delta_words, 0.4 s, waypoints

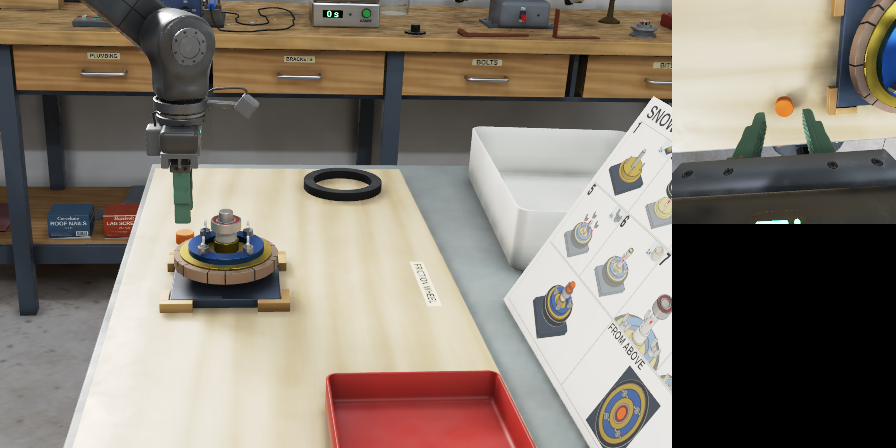R -191 436 1139, 0 100 0, 10 0 -100, 41. Base. Camera 500, 1 37 93, 100 -4 0

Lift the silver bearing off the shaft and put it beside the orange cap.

R right 15 up 69 near 27 open 12 B500500500
